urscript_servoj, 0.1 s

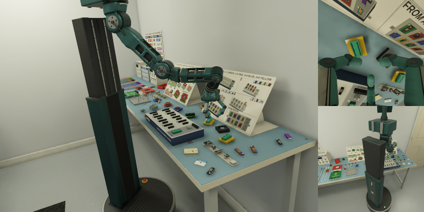R joints -11 35 54 28 -110 55, 523 126 61, 8 -5 -100, 77 -63 10, 45, tips 0 -31 136, 27 15 137, -27 15 137. Torso joints 811. Base. Camera 858 -895 509, -52 79 -32, 85 51 -11
servoj([-0.1939, 0.6176, 0.9348, 0.4882, -1.9148, 0.9566])
rq_move(177)
set_thumb([0.000, -0.031, 0.136])
set_index([0.027, 0.015, 0.137])
set_middle([-0.027, 0.015, 0.137])
set_torso([0.811])
set_base([0.000, 0.000, 0.0000])

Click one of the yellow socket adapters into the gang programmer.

servoj([-0.2036, 0.5893, 0.9842, 0.5318, -1.8937, 1.0617])
rq_move(176)
set_thumb([0.000, -0.032, 0.136])
